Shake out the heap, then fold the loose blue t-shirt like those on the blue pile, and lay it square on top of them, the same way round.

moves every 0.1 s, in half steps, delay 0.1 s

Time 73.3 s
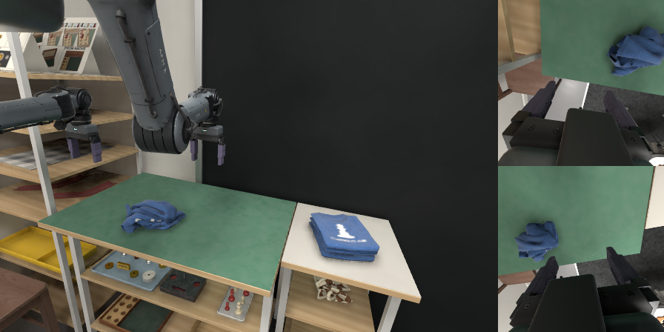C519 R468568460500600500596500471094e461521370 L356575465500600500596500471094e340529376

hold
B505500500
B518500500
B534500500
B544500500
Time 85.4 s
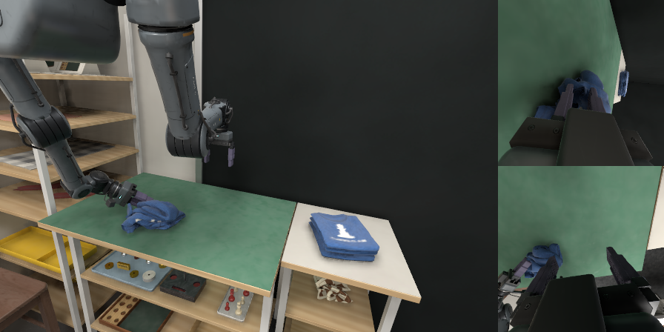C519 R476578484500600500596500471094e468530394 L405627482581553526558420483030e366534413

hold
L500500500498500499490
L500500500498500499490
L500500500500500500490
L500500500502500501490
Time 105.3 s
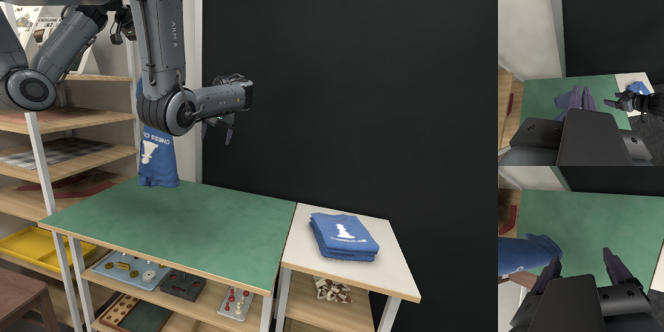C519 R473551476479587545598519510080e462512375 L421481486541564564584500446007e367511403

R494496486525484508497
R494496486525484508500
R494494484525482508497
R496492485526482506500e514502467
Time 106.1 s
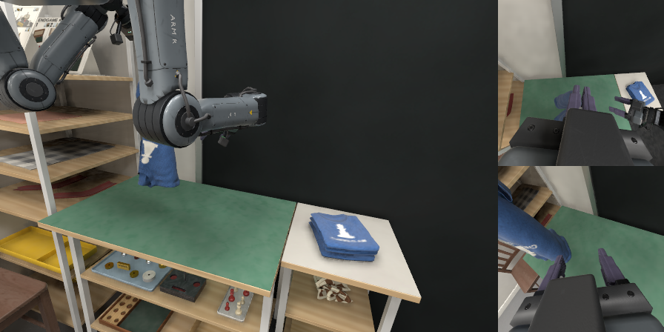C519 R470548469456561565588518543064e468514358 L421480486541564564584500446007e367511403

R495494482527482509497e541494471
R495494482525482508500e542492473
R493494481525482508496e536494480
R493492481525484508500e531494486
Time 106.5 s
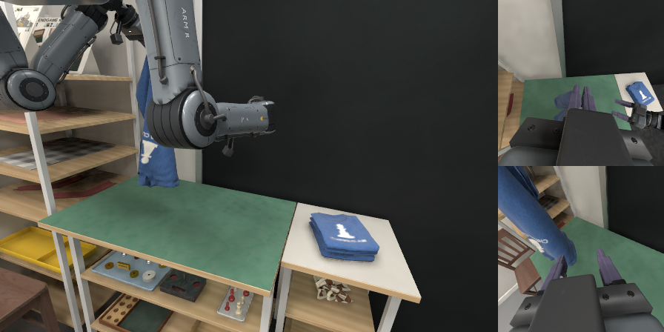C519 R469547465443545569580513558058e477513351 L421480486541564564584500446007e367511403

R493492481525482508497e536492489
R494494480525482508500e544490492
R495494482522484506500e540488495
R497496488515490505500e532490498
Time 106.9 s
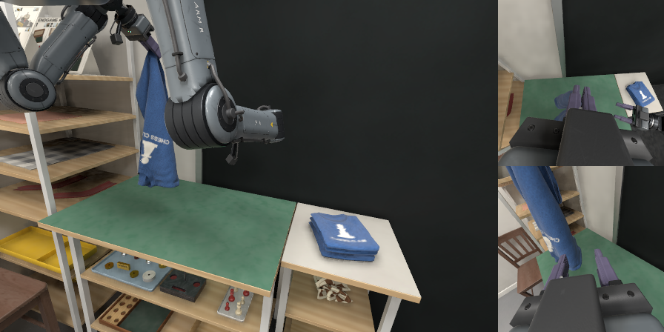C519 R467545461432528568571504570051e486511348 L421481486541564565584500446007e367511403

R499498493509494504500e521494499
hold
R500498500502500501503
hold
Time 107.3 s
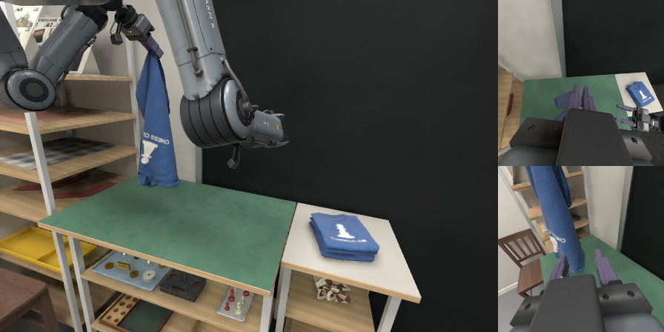C519 R467545459428521566567500574051e490510348 L421481486541564564584500446007e367511403

hold
hold
R500500500500500500503
R500500500500500500496
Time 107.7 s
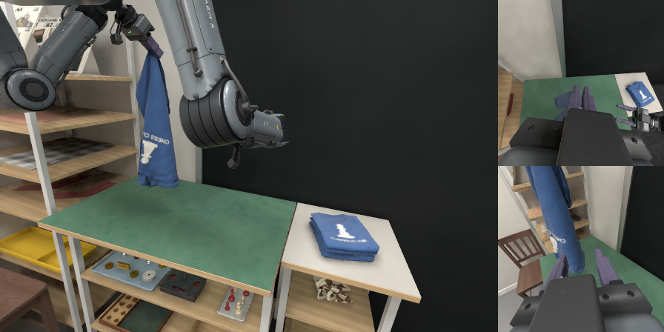C519 R467544459428520566567500574054e490510348 L421480486541564565584500446007e367511403

hold
hold
hold
hold
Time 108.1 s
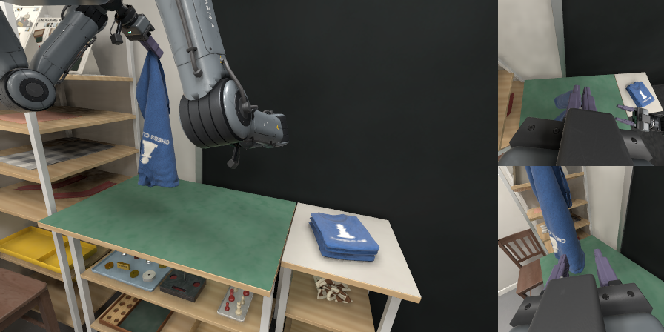C519 R467544459428520566567500574050e490510348 L421480486541564565584500446007e367511403

hold
hold
hold
hold
hold
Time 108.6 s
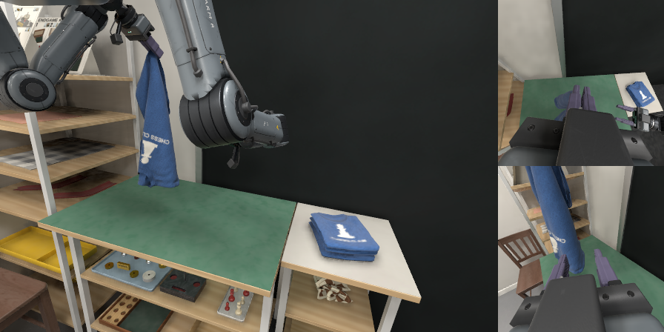C519 R467544459428520566567500574050e490510348 L421480486541564565584500446007e367511403

hold
hold
hold
hold
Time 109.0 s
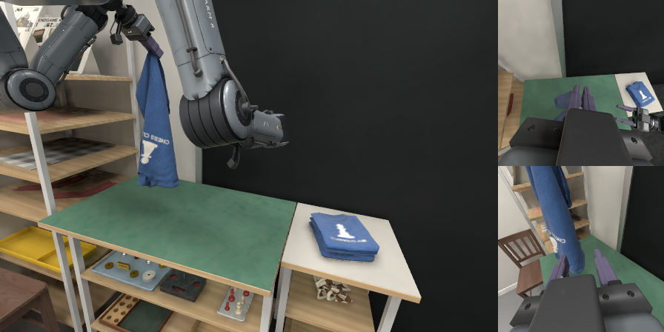C519 R467544459428520566567500574050e490510348 L421480486541564565584500446007e367511403

hold
hold
hold
hold
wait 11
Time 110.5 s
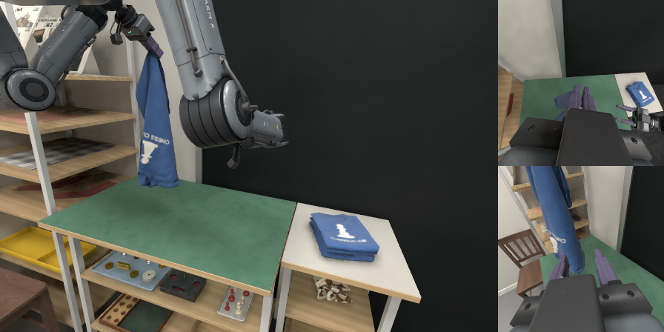C519 R467544459428520566567500574050e490510348 L421480486541564565584500446007e367511403

hold
hold
hold
hold
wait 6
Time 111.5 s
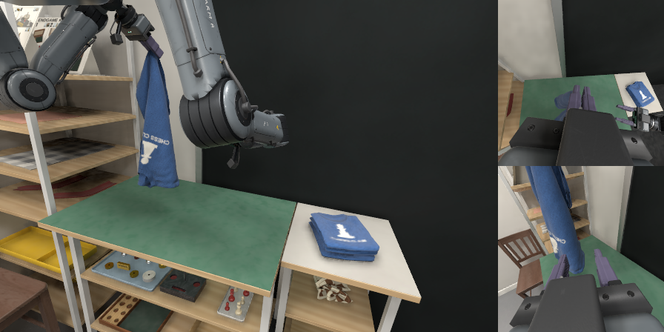C519 R467544459428520566567500574050e490510348 L421480486541564564584500446007e367511403

hold
hold
hold
hold
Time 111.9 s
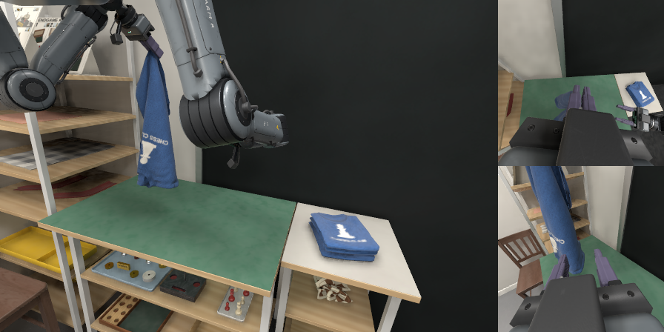C519 R467544459428520566567500574050e490510348 L421480486541564564584500446007e367511403

hold
R508502497497500496500 L505500498502506505500
R518502495493500492500e524492492 L511502496504512511500e504500502
R528502493490500489500 L519504493506518514500e500500500
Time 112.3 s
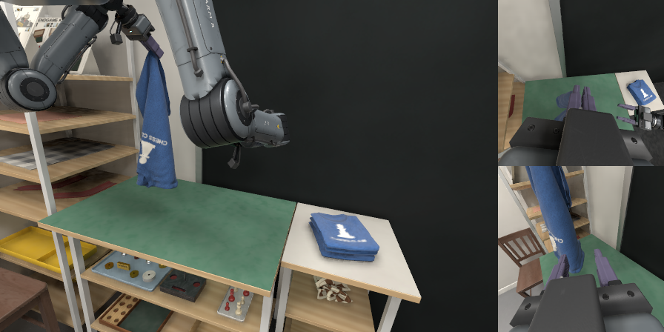C519 R468545458428523566567500574050e491509348 L422481486542565564583503444007e368511403

R529504490490498489500 L520504492508522515500e499500497
R519504493495498493500 L512502494505516509500e485504504
Le469506514
R498500499 Le464504520
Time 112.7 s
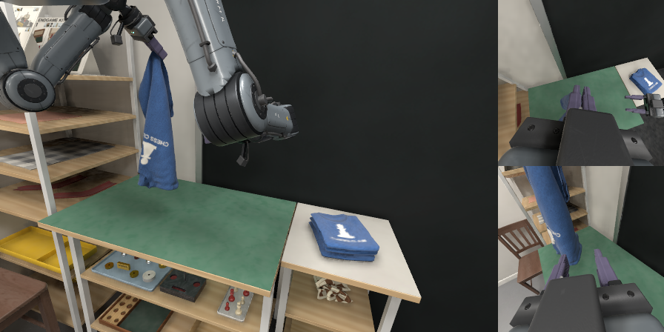C519 R473545457429531564567500574050e496507346 L425481484544566561574511434007e366511404

Le463502522
R508500497497500496504 L505502498503504504500
R520502494493500492500 L513502495506516512500
R531504491490500489500 L521504492507524517500
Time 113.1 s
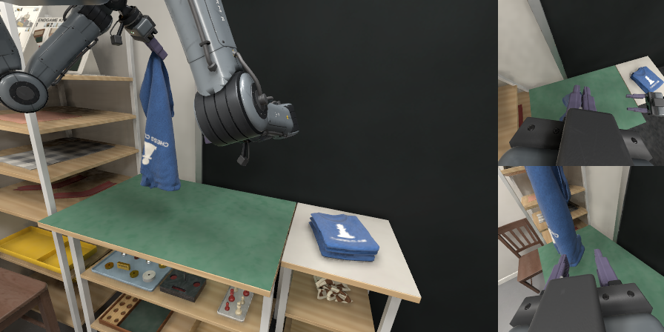C519 R474545457430533563567500574050e496507346 L425482484544566561572514432007e359512408

R534504490488500488500e538482490 L524506492507526517500
R531504491486500487500e544476488 L520506494509526518500
R532504489487500485500 L521506492509526518500e521494492
R523504493492500489500 L516504494506522514500e505498503
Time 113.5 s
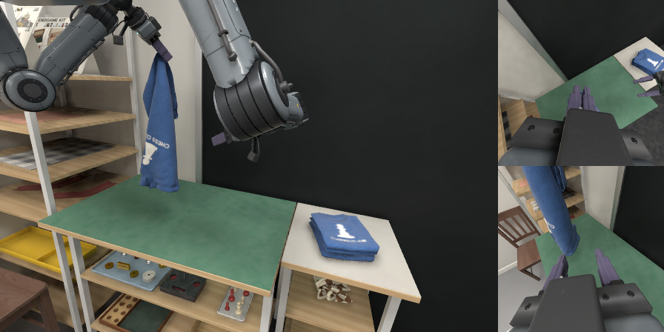C519 R481546454434546559567500574054e504503344 L431483483547569556554528421007e367511404

R511502496495500496500 L508502497503510508500e487502514
R503500499498500499503 L501500498501502503500e474504521
Le469502523
Le472502522
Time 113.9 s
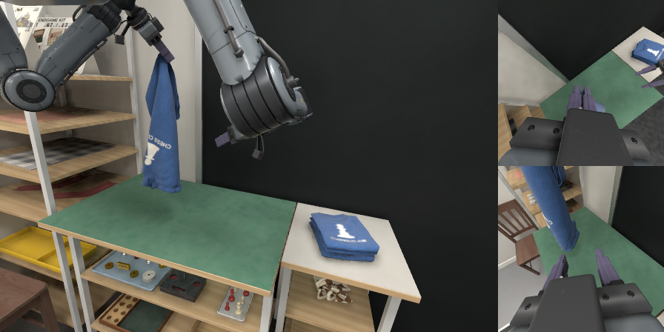C519 R484547453436550558567500574054e506502344 L432483482547570554546532417007e365511407

R510500498496500494500 L508502497504510506500e492500512
R521502492492500489503 L516506494506520514500
R529504490488500488495 L521506492507524517500
R527506491488500488496 L520506492507526517500
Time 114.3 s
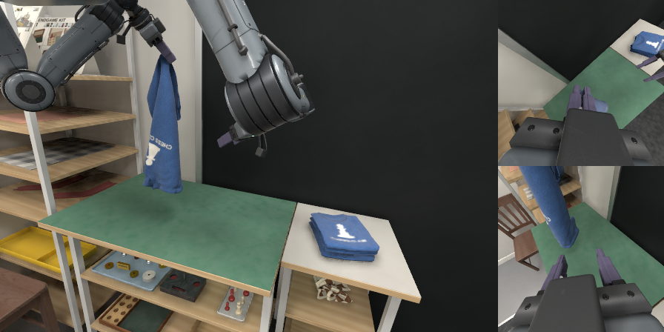C519 R487547452439556556567500574057e508501344 L434484481548571551536538415007e363511409

R524504492488500488500 L519506493509528518500
R525504490489500486500e530478503 L519508493508526520500
R524504492489498486500e536474504 L520506492508526520500e515494505
R523504493488500488500e532476507 L520506492507526517500e511496510
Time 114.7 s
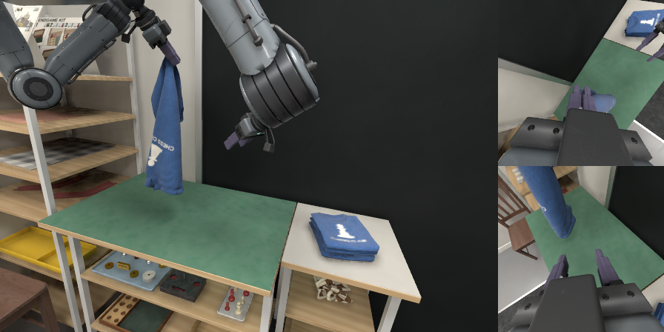C519 R492548450445567550567500575053e514497345 L439486479547575546511547412007e369510408

R520502494488500488500e530478508 L517506493507526517500e506498512
R519502493489498486500e529478509 L517506493510528516500e503496512
R520504494489498486500e527478513 L519506493510528516500e501498512
R521506492490498489500e527478513 L517508493510526516500e503496512
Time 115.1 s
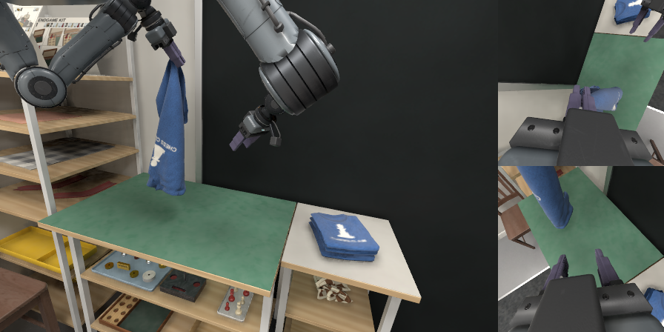C519 R497549449452576543566499575053e520492346 L443487478547578542486553416007e371509410

R520506494490496489500e526478515 L518506491510526516500e503496512
R520506494488498488500e523480518 L518508491510526516500e502496514
R519504498489498486500e520480518 L517506493510528516500e502496514
R519506498491498487500e519480520 L517506493510528516500e504494515
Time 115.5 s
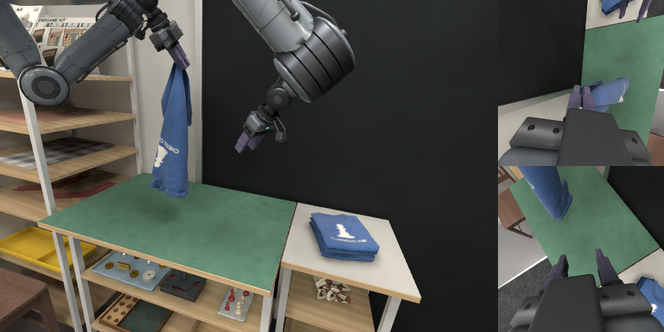C519 R502550448459584536565499576053e526488350 L447489476545581538463556426007e371508414

R519506498490498489500e516482521 L517508493510526516500e506496510
R520506496488498488500e516484523 L515508492510526516500e507496508
R519506498489498486500e515484525 L516506490510528516500e506494512
R518508500491498487500e513486524 L516506490508528515500e508494511
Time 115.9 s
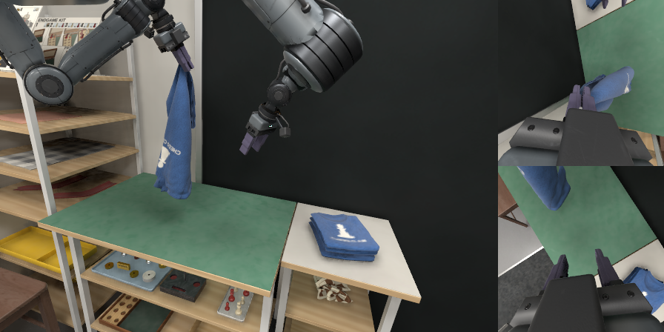C519 R506552447467590528563499577053e530484354 L450491474542583536442555440007e372507416

R516508499490496489500e509488527 L515508492508526515500e506494510
R516508499488498488500e509488528 L515508492510526516500e505494513
R515506501489498486500e509488528 L515508492510526516500e506494512
R515508501490498489500e506490529 L516508490510528516500
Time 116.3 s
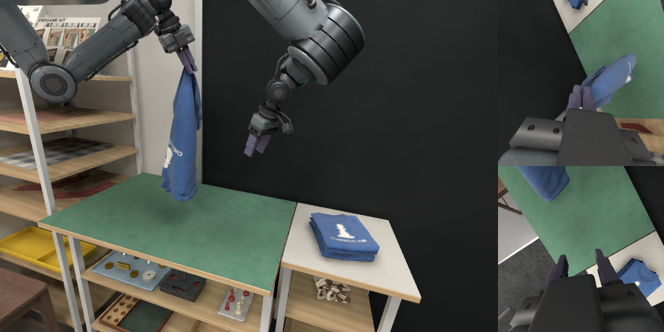C519 R510553447475595520562499579053e532480360 L454493472539586533424551458007e374505419

R515508501490498489500e503492530 L515506492510528516500
R513506502491498487500e502492532 L512508493510526516500e505494513
R510504503492498489500e502492528 L510506494507522512500e499494515
R506504501493498492500e501492521 L507504495505516509500e502496505
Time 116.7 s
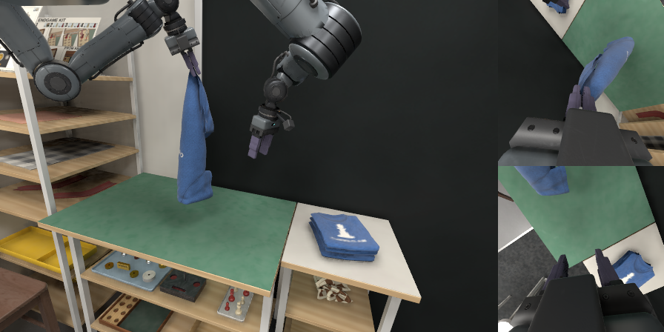C519 R513555447484598513560499580053e533478366 L457494470535588532412543479007e375504421

L506502496503508504500e504498500
hold
hold
hold
